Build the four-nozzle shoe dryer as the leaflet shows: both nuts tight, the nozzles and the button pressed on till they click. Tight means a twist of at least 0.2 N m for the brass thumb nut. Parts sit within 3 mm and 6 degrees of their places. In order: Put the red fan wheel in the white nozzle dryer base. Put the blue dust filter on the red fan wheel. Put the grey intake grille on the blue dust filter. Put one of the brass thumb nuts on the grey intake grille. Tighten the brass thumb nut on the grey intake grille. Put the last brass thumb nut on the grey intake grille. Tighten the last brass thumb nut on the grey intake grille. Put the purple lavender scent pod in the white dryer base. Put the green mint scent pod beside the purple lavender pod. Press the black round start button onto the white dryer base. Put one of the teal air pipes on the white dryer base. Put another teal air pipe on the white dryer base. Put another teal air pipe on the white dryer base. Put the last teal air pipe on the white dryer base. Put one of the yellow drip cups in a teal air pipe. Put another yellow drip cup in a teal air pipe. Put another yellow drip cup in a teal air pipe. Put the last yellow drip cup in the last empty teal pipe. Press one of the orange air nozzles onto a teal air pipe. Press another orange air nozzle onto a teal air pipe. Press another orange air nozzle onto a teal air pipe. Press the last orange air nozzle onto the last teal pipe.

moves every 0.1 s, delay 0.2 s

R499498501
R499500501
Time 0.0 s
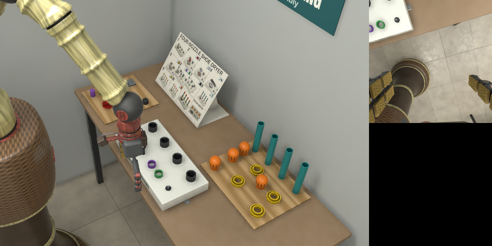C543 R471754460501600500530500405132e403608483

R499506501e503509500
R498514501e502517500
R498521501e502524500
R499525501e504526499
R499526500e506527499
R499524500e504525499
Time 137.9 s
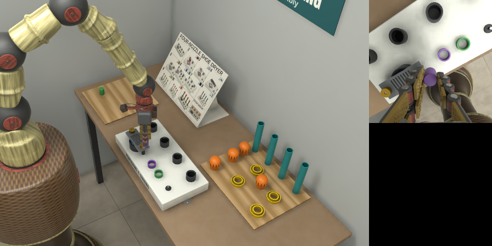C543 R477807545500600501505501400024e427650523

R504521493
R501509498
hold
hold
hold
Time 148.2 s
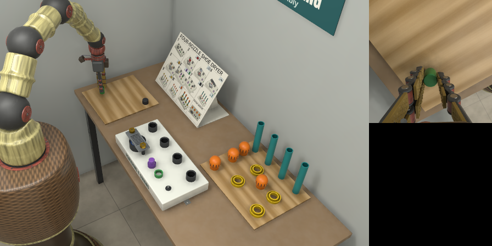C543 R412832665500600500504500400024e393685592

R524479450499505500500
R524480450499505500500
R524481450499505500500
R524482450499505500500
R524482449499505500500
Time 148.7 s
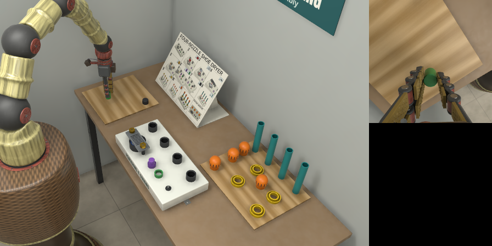C543 R424823642500600501496501400024e401670579

R525482448499505499500
R525483449499505499500
R525484449499505500500
R525484449499505500500
R525484449499506500500
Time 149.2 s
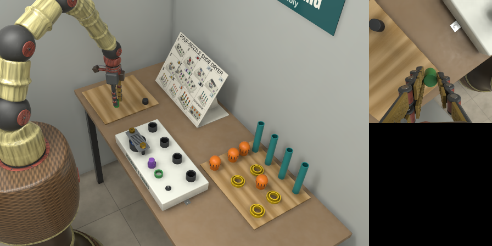C543 R437815620500600501488501401024e406661566

R525485448499506499500
R525486448499506499500
R525487448499505500500
R526488448499505500500
R526489448499506500500
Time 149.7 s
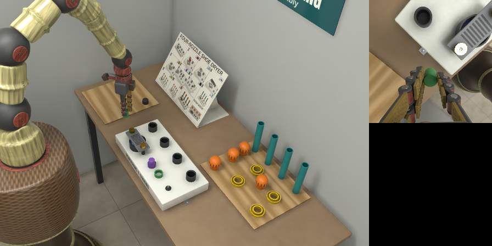C543 R450808595500600501478501402024e412652550

R526490448499506499500
R526491448499505499500
R526492448499505500500
R526494448499505500500
R527496448499505500500
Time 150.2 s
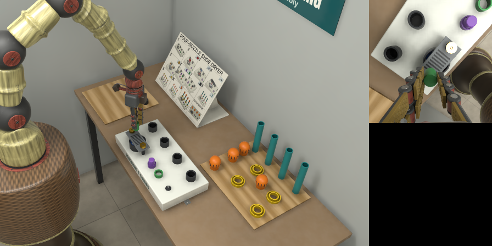C543 R464804570500600501469501405024e417647535

R527500447499505499500
R527503447499505499500
R526510448499505499500
R525516452499505500500
R520526460499504500500
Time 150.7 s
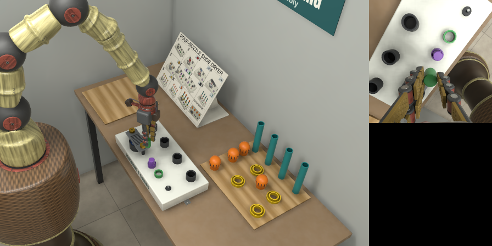C543 R479803544500600501461501408024e424647522

R515531470499503499500
R508529482499502499500
R503520492
R501509498500501499500
hold
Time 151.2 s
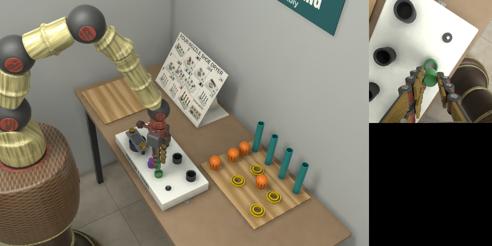C543 R488816527499600500455500411024e436656515

hold
R499499500
hold
hold
hold
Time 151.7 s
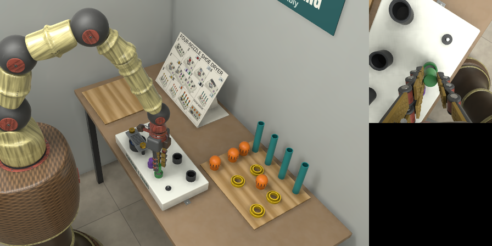C543 R489819526500600500454500411024e438658515

R500499500
hold
hold
hold
R499499499
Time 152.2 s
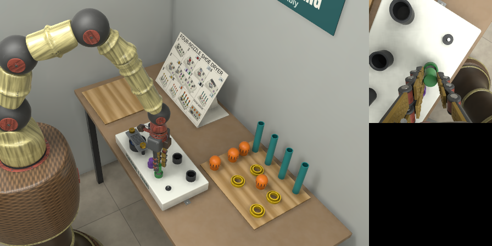C543 R489819527500600500454500411024e438659515

R499502499
R500504498
R500504499
R499504499
R499504499
R499504499
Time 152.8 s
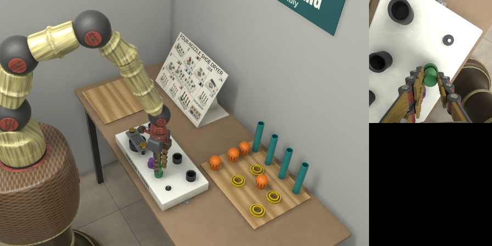C543 R489821526500600500454500411024e439660515

R500503500
R499503500
R499503499
R499503499
R499504499
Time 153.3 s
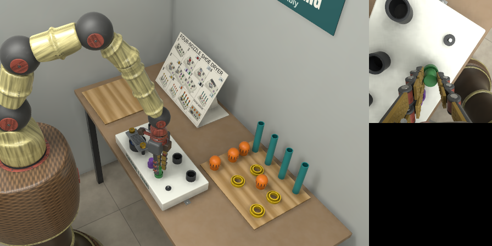C543 R489824526500600500454500411024e441662516

R499503499
hold
hold
R499499500
hold
hold
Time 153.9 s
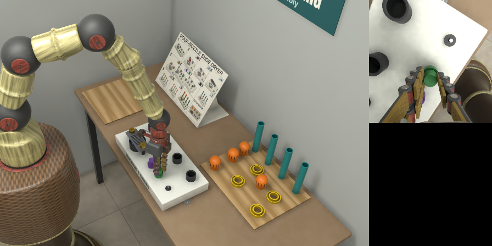C543 R489825526500600500454500411024e442663516

hold
hold
R499499500500500500510
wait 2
R499499499
R499499499
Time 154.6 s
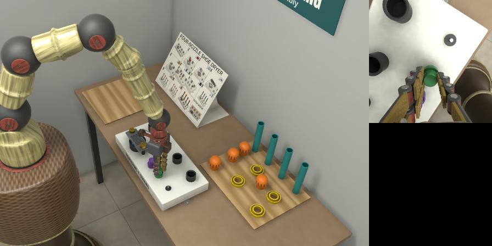C543 R489825526500600500454500411026e442663516

hold
R499496499
R499490499
R499481499
R499472500
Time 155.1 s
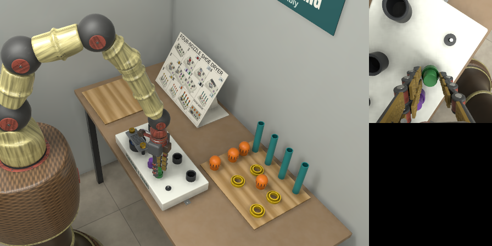C543 R489824526500600500454500411035e441662516

R500469503
R498478514500499500500
R496490527
R493498543500498500500
R492499554500498500500
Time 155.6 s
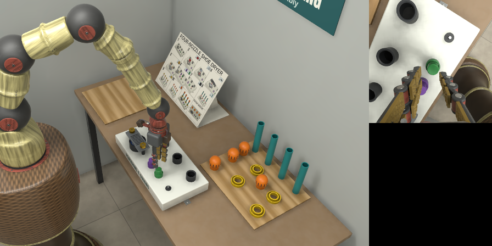C543 R488814532500600500455500411035e435655518

R491500559500498500500
R491501559500498500500
R490502559501498500500
R491502560501497500500
R491503559
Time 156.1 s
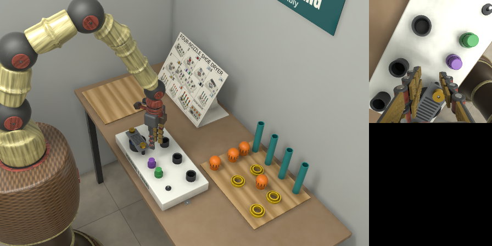C543 R483815561500600499458499409035e432658534

R492503560501497500508
R491504559
R491504559502497500500
R491505559502497500500
R492505559501497500500
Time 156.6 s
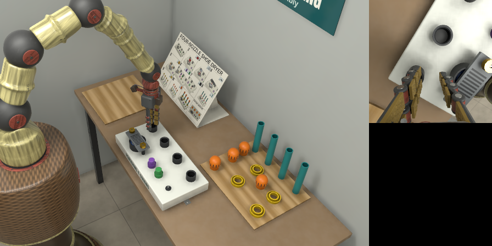C543 R478817588500600499461499408035e429662548

R492506559501498500500
R492506559501498500500
R491507558501497500500
R492508559
R491510558502498500500
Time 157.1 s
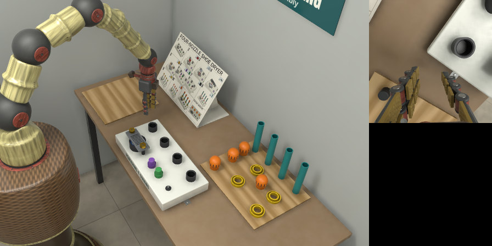C543 R472821621500600499466499406043e426674568

R491511557501498500500
R492513553501498500500
R493515545501498500500
R496515529
R498511515502499499500
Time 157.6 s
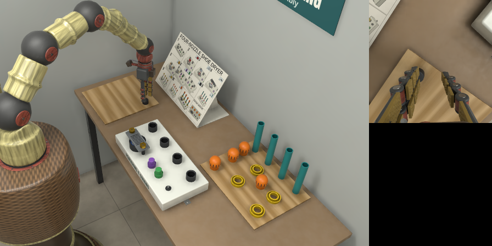C543 R467827647500600499469499405043e423686581

R499505504
hold
hold
hold
hold
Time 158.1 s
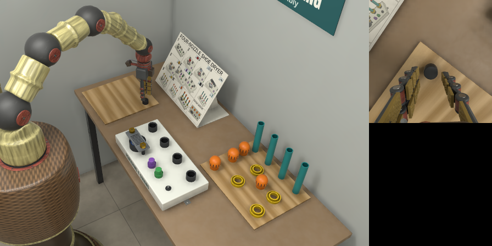C543 R466831653500600500470500404043e422694585

R500498498
hold
hold
R499498498
hold
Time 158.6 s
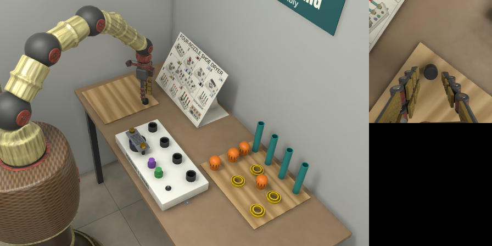C543 R467832653500600500470500404043e423694585

hold
R500501499
R500506498
R500513498
R499516499
R499514499
R499508499500500500480
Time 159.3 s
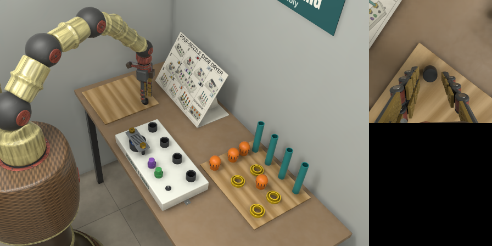C543 R467836653500600500470500404043e423698586

R499502499
R499500499
hold
hold
hold
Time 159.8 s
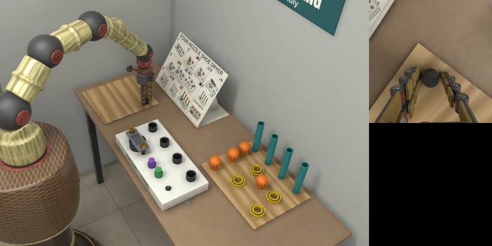C543 R467840653500600500470500405038e424700587

hold
hold
hold
hold
hold
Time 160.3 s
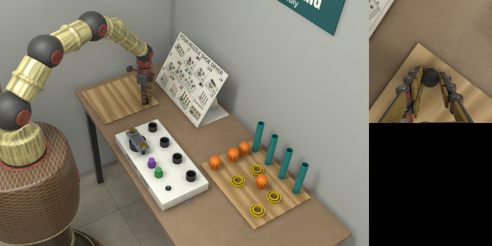C543 R467840653500600500470500404030e424700587

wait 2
R499492498
R498487496500499500500
R494482489500497500500
R490479479500495500500
R485475467500492500500
R481472460500489500500
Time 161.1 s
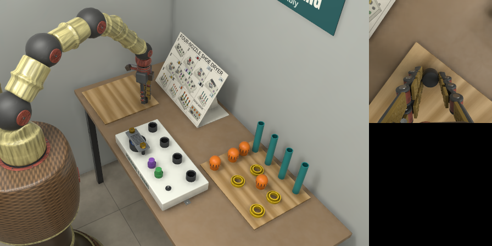C543 R465834649500600500474500403030e422693584

R478472455500486501500
R478473454499486501500
R478474454499486501500
R478476454499486501500
R479479456499488500500
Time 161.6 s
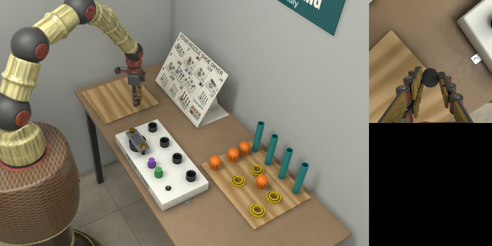C543 R456822628500600501496501400030e417671571

R481483460499490500500
R486490471499493500500
R492497482499496501500
R496501491499498501500
R499500497
